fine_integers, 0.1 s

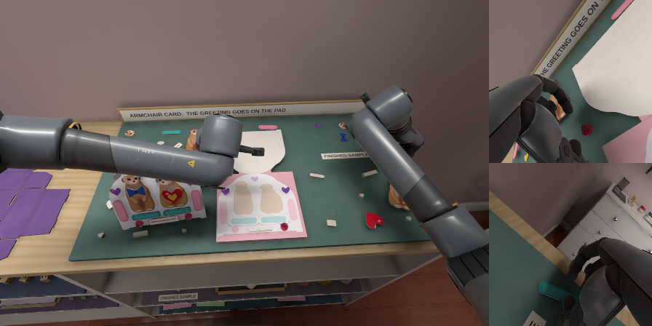R 586 -426 30, 0 -1 -100, 14 -99 1, 10, tips 17 28 107, 26 65 109, 6 44 75, -13 41 67. L 547 92 52, -3 27 -96, -99 -16 -1, 23, tips 17 -19 108, 26 -72 109, 6 -43 75, -13 -40 67. Base. Camera 127 -1 553, 63 0 -78, -1 -100 0
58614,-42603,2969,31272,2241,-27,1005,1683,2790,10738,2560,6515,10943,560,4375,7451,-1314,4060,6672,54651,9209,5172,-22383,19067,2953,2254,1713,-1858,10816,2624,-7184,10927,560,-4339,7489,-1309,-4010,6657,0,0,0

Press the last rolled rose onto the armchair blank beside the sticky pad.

58596,-42561,3044,31270,2241,-26,1003,1692,2794,10738,2569,6508,10947,560,4375,7462,-1320,4059,6682,55185,9772,3547,-23349,17950,2527,1489,1713,-2258,10816,2524,-6684,10927,560,-4344,7461,-1313,-4009,6667,-2,0,4
